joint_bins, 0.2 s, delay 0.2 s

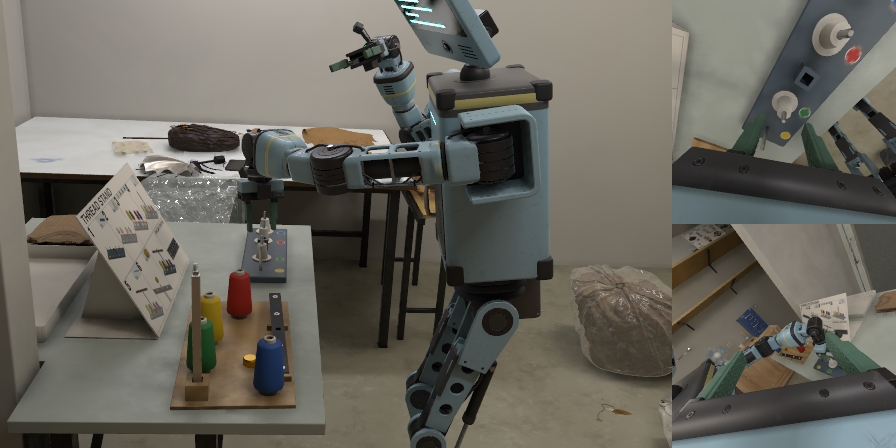R joints 34 59 31 125 -58 73 13, 325 -306 510, 48 87 -13, 77 -49 -41, 110. L joints 87 -6 -82 49 -107 98 -11, 521 -12 110, -7 14 -99, -91 -42 0, 52. Torso joints 512. Base. Camera 267 1682 724, 3 -94 -33, -100 -5 5

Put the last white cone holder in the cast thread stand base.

128 128 129 128 128 128 128 255 128 153 131 149 130 123 117 120 128 128 128 128
